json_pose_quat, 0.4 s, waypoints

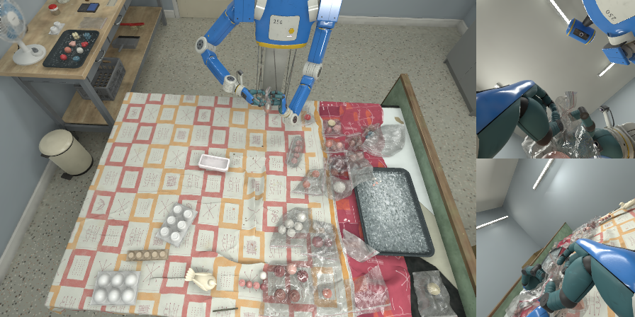R 487 -74 1020, -11 99 -12, 99 11 0, 26, tips 16 19 106, 16 75 108, 6 43 74. L 480 -72 1030, 1 -94 34, 1 -34 -94, 0, tips 17 -42 104, 19 -54 106, 6 -45 63. Base. Camera 1497 -142 2072, -51 -4 -86, -8 100 -1
{"right": {"position": [0.487, -0.074, 1.020], "rotation": [0.496, -0.500, -0.557, -0.441], "gripper": 0.026, "thumb": [0.016, 0.019, 0.106], "index": [0.016, 0.075, 0.108], "middle": [0.006, 0.043, 0.074]}, "left": {"position": [0.480, -0.072, 1.030], "rotation": [0.007, -0.004, 0.574, -0.819], "gripper": 0.000, "thumb": [0.017, -0.042, 0.104], "index": [0.019, -0.054, 0.106], "middle": [0.006, -0.045, 0.063]}, "base": [0.000, 0.000, 0.000]}

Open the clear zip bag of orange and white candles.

{"right": {"position": [0.485, -0.059, 1.018], "rotation": [0.495, -0.500, -0.557, -0.441], "thumb": [0.016, 0.018, 0.106], "middle": [0.006, 0.044, 0.074]}, "left": {"thumb": [0.021, -0.058, 0.094], "index": [0.023, -0.040, 0.097], "middle": [0.006, -0.044, 0.063]}}
